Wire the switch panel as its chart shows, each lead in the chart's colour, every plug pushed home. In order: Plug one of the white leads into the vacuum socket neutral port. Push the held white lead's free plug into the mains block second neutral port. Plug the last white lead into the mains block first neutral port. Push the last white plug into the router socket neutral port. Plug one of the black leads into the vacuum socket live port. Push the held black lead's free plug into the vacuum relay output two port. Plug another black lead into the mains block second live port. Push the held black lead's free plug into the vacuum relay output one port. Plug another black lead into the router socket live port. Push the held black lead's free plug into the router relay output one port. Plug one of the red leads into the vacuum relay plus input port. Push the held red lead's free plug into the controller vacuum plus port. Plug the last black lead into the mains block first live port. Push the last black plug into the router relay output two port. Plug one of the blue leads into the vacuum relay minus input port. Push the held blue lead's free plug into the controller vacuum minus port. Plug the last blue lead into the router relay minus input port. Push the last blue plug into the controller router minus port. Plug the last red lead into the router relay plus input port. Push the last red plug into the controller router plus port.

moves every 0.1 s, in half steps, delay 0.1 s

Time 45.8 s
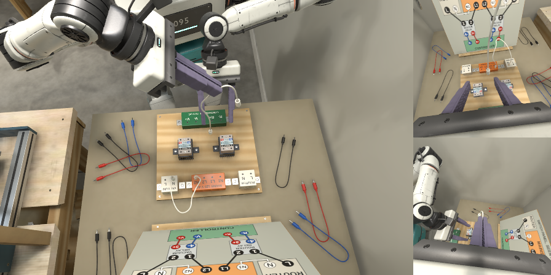C565 R507611328569572504507499400002e405605352 L506676343504584445400500492070e573612408

R517498504502498496500
R508498503
hold
hold
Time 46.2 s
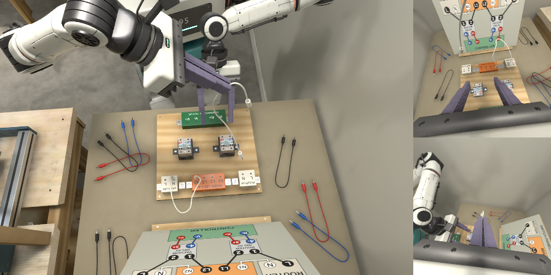C565 R510610329570571506508500400002e406606351 L506676343504584445400500492070e573612408

R499500498
hold
hold
hold
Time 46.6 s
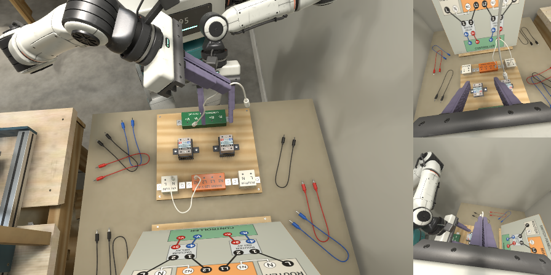C565 R509610329570571506508500400002e406605351 L506676343504584445400500492070e573612408

hold
hold
hold
hold
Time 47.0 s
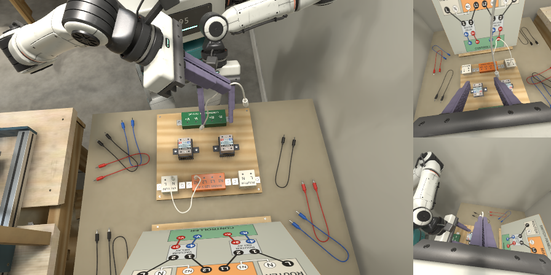C565 R509610329570571505508500400002e406606351 L506676343504584445400500492070e573612408

hold
hold
hold
hold
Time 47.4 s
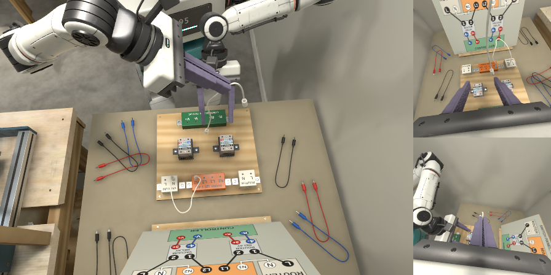C565 R509610329570571505508500400002e406606351 L506676343504584445400500492070e573612408

hold
hold
hold
hold
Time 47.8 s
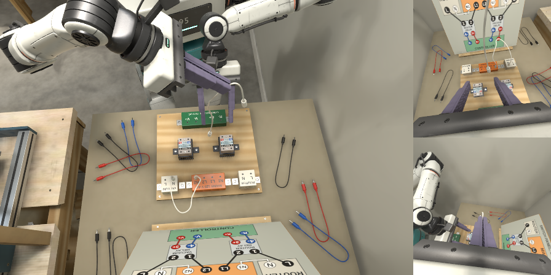C565 R509610329570571505508500400002e406605351 L506676343504584445400500492070e573612408

hold
hold
hold
hold
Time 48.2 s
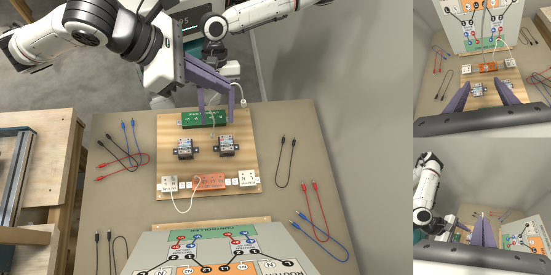C565 R509610329570571505508500400002e406605351 L506676343504584445400500492070e573612408

hold
hold
hold
hold
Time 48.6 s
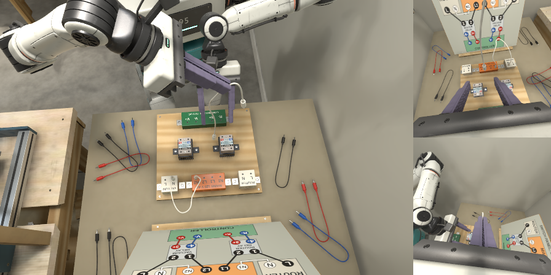C565 R509610329570571505508500400002e406605351 L506676343504584445400500492070e573612408

hold
hold
hold
hold
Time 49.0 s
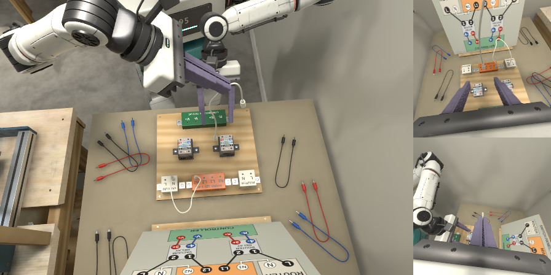C565 R509610329570571505508500400002e406605351 L506676343504584445400500492070e573612408

hold
hold
hold
hold
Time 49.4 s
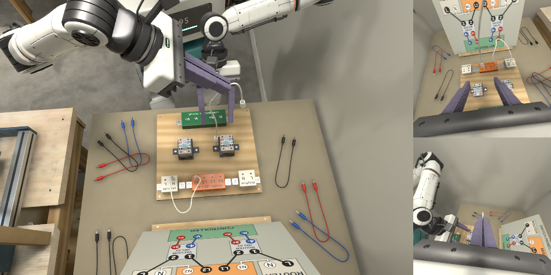C565 R509610329570571505508500400002e406605351 L506676343504584445400500492070e573612408

hold
hold
hold
L500500497502500499470
L499498480503500500500
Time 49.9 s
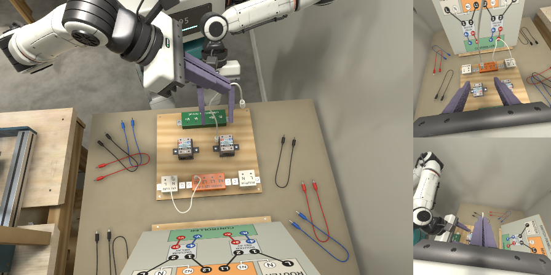C565 R509610329570571505508500400002e406605351 L506676343504584445400500492070e573612408

L494498460504500502464
L493500453506500500500
L496502453
L499504456
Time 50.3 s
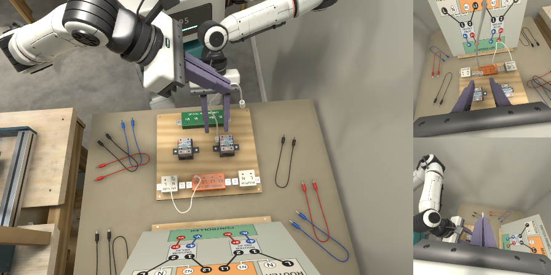C565 R509611329570571505508500400002e406605351 L505676334504586449400500492034e569614403

L501504462
L502502477
hold
hold
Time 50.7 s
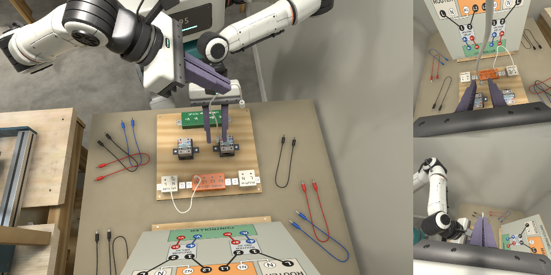C565 R509610329570571505508500400002e406605351 L505676328504586449400500492034e567616401

L500500500500502500466
L500500500
hold
hold
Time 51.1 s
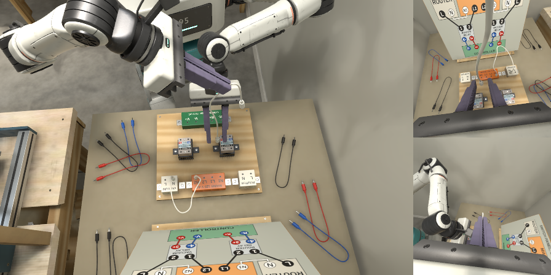C565 R509610329570571505508500400002e406605351 L505677328504586449400500493017e568616401

hold
hold
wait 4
R504526486 L503510482
R508556469 L508524461497498500500
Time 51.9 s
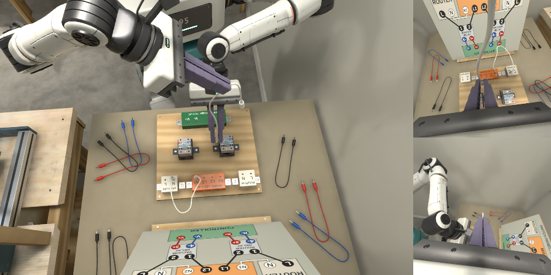C565 R509610329570571505508500400002e406605351 L505676328504586449400500493010e568616401

R509582455502500499500 L512544444
R511594451 L513560441494500500500
R510596460 L511572451
R506594474 L508582467
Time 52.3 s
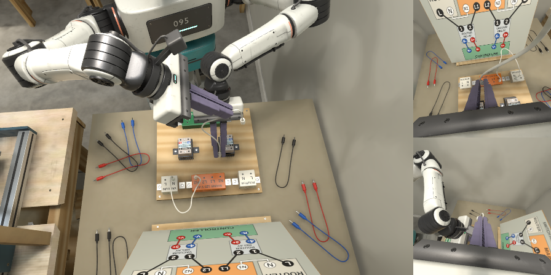C565 R512629320571570506508501400002e404617345 L508687317504584447400500492010e566624396

R501590486 L504586483497500500500
R500586494 L500586494e497534487
R500574500500502500500 L500574500
R500558500 L498558501
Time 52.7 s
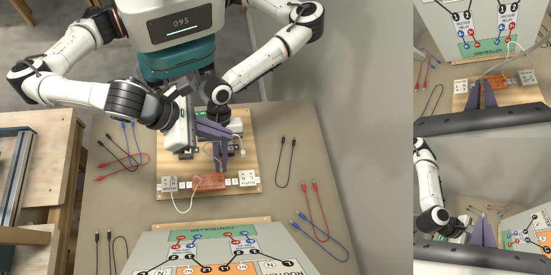C565 R512648317571570506507500400002e399625342 L509706313505584445400500492010e565632393

R500542500 L498542501
R500530500 L500530500
R498516501 L500516500
hold
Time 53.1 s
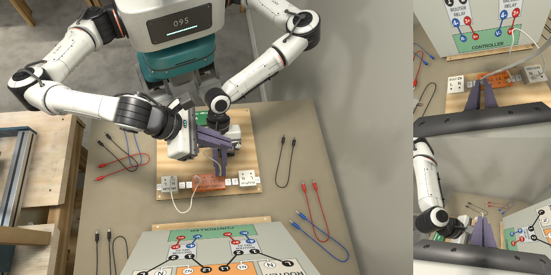C565 R512657317571570505507500400002e397628342 L509714313504584446400500492010e565636391

hold
R501500502
hold
hold
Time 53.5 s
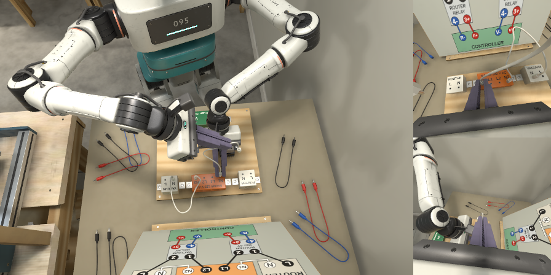C565 R512657317571570505507500400002e397628342 L509714313504584445400500492010e565636391

hold
hold
hold
hold
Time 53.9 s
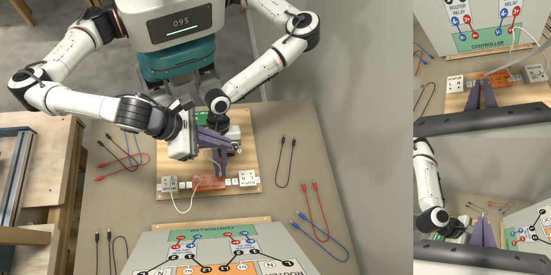C565 R512657317571570505507500400002e397628342 L509714313504584445400500492010e565636391

hold
hold
hold
hold
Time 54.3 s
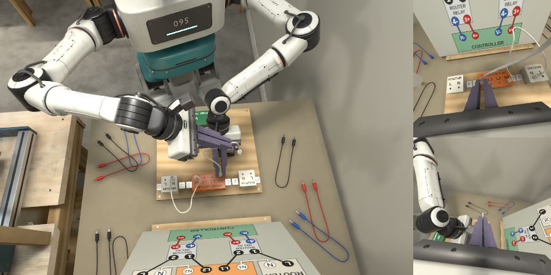C565 R512657317571570505507500400002e397628342 L509714313504584445400500492010e565636391

hold
L500504500503500500500
L502510499
L502512499503502500500
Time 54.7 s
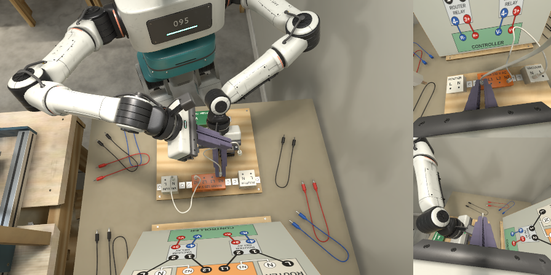C565 R512657317571570505507500400002e397628342 L509715313504584446400500492010e565636391

L500512500
L501512502500500500500
L500514500
L500516500
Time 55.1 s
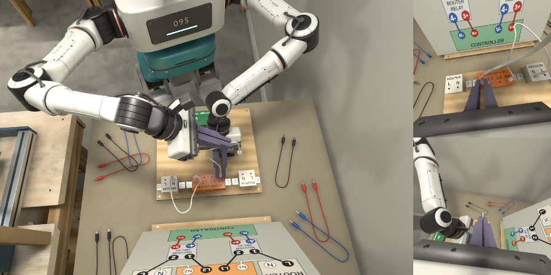C565 R512657317571570505507500400002e397628342 L509717313504585447400500493010e564637391

L500518500
L500518500
L500522500
L501524502
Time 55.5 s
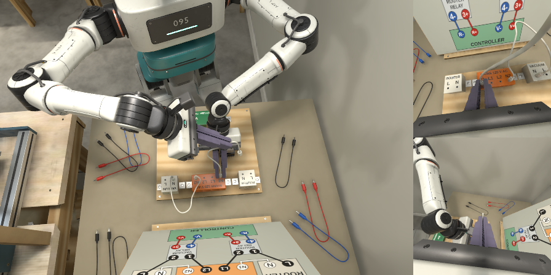C565 R512657318571570505507500400002e397628342 L509718313504584446400500493010e564638391

L501528502
hold
hold
hold
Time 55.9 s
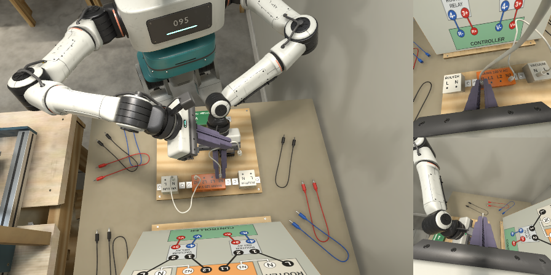C565 R512657318571570505507500400002e397628342 L509719313504584445400500493010e564639391

L500510500503500500510
L501502502500500500508
L500500500
hold
hold
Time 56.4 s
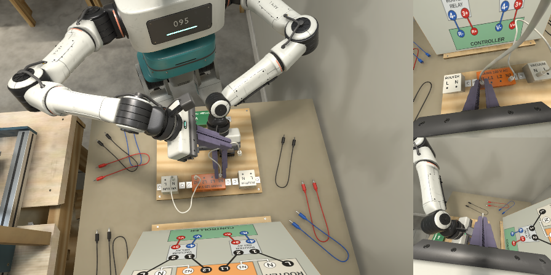C565 R512657317571570505507500400002e397629342 L509719313504584445400500493020e565639391

L500496503
L501482513
L501464523
R501502507 L502450533
